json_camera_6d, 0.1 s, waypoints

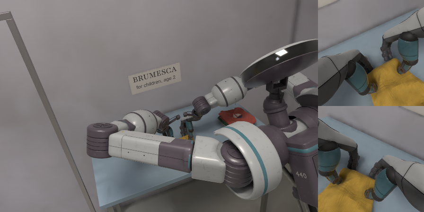R 172 184 1553, 0 96 28, -36 -26 89, 50, tips 21 23 153, 30 93 155, 6 93 154. L 79 218 1524, 40 84 36, 25 28 -93, 50, tips 21 -23 153, 30 -93 155, 6 -94 155. Base. Camera 1030, -13 -84 -53
{"right": {"position": [0.172, 0.184, 1.553], "rotation": [-0.931, 0.105, -0.349, -0.365, -0.260, 0.894], "gripper": 0.050, "thumb": [0.021, 0.023, 0.153], "index": [0.030, 0.093, 0.155], "middle": [0.006, 0.093, 0.154]}, "left": {"position": [0.079, 0.218, 1.524], "rotation": [0.883, -0.458, 0.101, 0.252, 0.283, -0.926], "gripper": 0.050, "thumb": [0.021, -0.023, 0.153], "index": [0.030, -0.093, 0.155], "middle": [0.006, -0.094, 0.155]}, "base": [0.000, 0.000, 0.000]}

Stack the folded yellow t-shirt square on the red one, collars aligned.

{"right": {"position": [0.173, 0.190, 1.556], "rotation": [-0.931, 0.105, -0.349, -0.364, -0.261, 0.894], "gripper": 0.050, "thumb": [0.021, 0.024, 0.153], "index": [0.030, 0.093, 0.155], "middle": [0.006, 0.092, 0.154]}, "left": {"position": [0.080, 0.223, 1.526], "rotation": [0.886, -0.453, 0.101, 0.251, 0.283, -0.926], "gripper": 0.050, "thumb": [0.022, -0.023, 0.153], "index": [0.030, -0.092, 0.155], "middle": [0.006, -0.094, 0.155]}, "base": [0.000, 0.000, 0.000]}
